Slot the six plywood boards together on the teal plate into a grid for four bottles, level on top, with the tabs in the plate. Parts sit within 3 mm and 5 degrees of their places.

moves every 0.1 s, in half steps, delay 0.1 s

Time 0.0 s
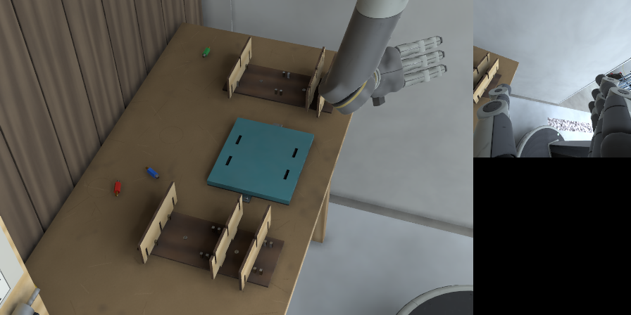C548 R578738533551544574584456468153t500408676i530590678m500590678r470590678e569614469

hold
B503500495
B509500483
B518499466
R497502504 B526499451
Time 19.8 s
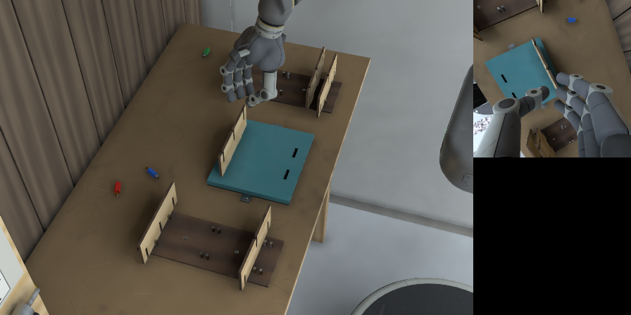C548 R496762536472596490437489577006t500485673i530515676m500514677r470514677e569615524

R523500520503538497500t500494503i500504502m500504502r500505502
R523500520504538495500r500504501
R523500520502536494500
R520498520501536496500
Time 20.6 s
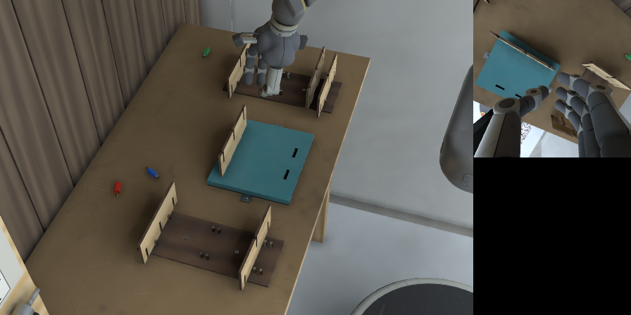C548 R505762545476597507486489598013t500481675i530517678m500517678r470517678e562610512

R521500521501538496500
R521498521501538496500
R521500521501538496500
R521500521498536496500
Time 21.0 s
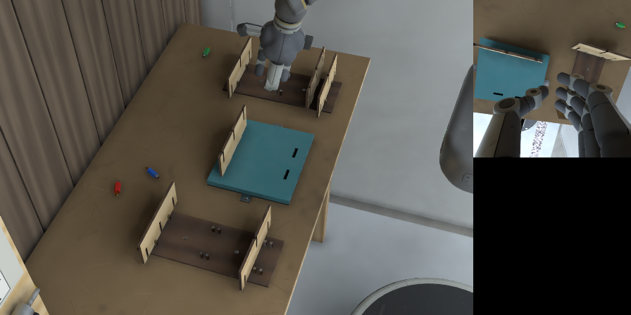C548 R511762551483598514518489598013t500481675i530518678m500517678r470517678e557609505

R520500523498536496500
R520500523500538494500
R521502521500538494500
R520500520498538496500
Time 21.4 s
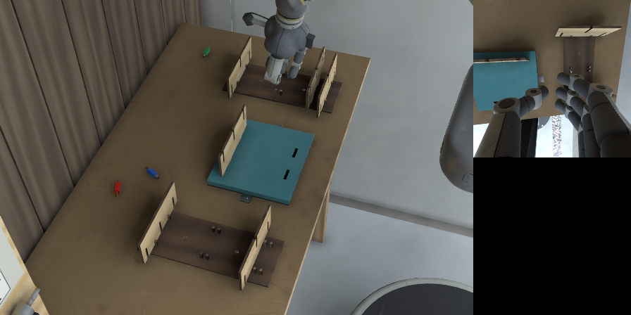C548 R516762556491598516545489589013t500481675i530518678m500517678r470517678e552611500

R521500521500538497500
R523500523498536496500
R523500523497536497500
R520500523497538497500
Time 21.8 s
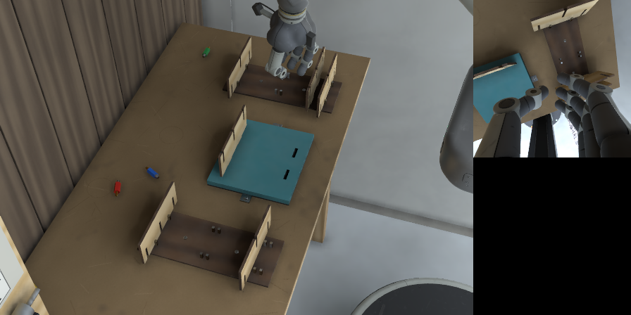C548 R521762560498599517568489573013t500481675i530518678m500517678r470517678e547614496

R522502524497538497500
R520500523497538497500
R521500521497536497500
R523500523497536497500
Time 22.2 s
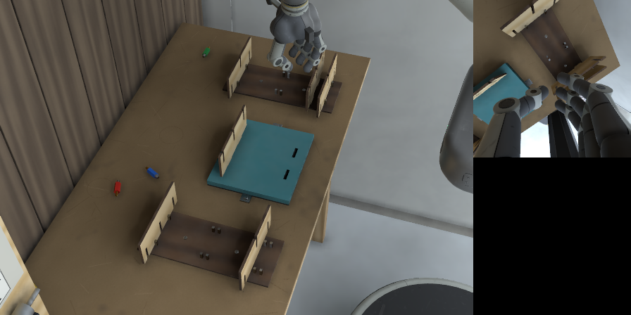C548 R525762565504599514586490550013t500481675i530518678m500517678r470517678e543618495

R522500524497538497500
R522500524497538497500
R520500523498538499500
R523500523497538500500
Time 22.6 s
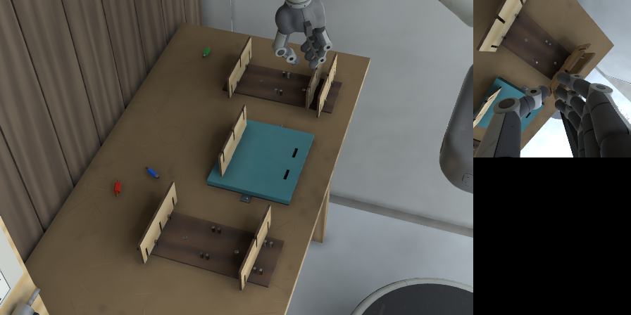C548 R530762570509599509597489524013t500481675i530518678m500517678r470517678e540623496

R523502523496536499500
R523504525496536499500
R522508524497538500500
R523512523497536500500
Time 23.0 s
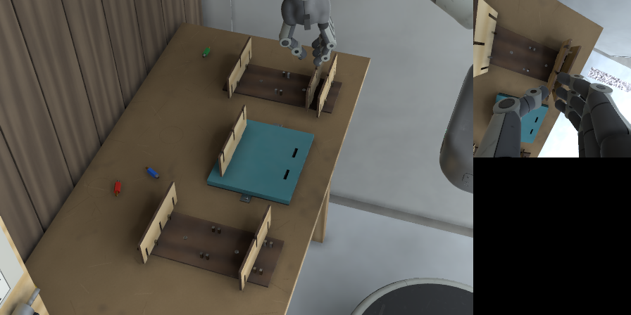C548 R535763576511599504599489495013t500481675i530518678m500517678r470517678e538628499

R520516520496534502500
R517518517496528502500
R514516512497518500500
R506510508500510500500
